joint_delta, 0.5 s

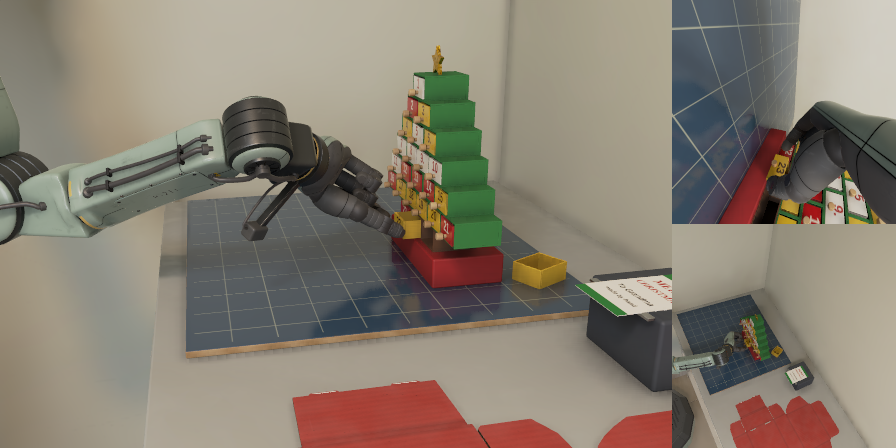R joints 26 8 103 56 -80 -128, 646 -72 72, 82 -3 -57, 4 100 0, 28, tips 19 23 149, 19 89 150, 8 52 87, -13 48 77. Torso joints 636. Base. Camera 375 -938 363, 22 93 -31, 97 -23 -1

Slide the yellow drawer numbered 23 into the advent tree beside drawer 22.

R461479508484536512501t500500500i500501500m499500501r500499502
